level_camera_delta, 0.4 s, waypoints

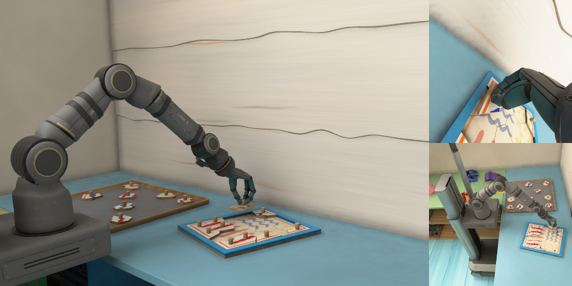R 70 407 1439, 8 100 4, 90 -9 43, 4, tips 13 31 104, 18 47 104, 3 48 105. Base. Camera 1228, -1 16 99, 100 3 0

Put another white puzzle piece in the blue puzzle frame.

R502507500498501501496t498506498i500498499m500496498 B500500500
